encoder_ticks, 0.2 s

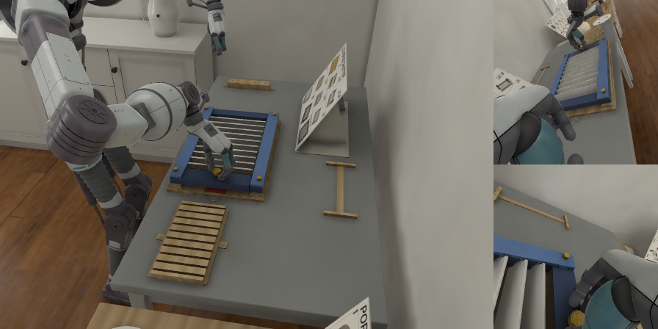R joints 74 54 -103 130 22 -91 115, 488 -208 876, 0 -2 -100, 87 -49 0, 30, tips 22 33 153, 30 83 155, 5 83 155. L joints 110 108 -120 128 105 -50 -54, 345 433 992, 1 0 -100, -46 89 -1, 11, tips 24 -36 133, 26 -81 135, 9 -54 92. Torso joints 556. Base. Camera 767 -1325 1736, -13 80 -59, 99 17 0
2891,2667,880,3528,2296,1010,3357,30,22,33,153,30,83,155,5,83,155,3302,3279,680,3504,3238,1484,1429,11,24,-36,133,26,-81,135,9,-54,92,556,0,0,2048

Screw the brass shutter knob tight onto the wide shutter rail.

2939,2756,818,3541,2236,1290,3088,30,22,32,153,29,83,155,5,83,155,3301,3278,679,3503,3237,1484,1429,11,24,-36,134,26,-81,135,9,-54,92,556,0,0,2048
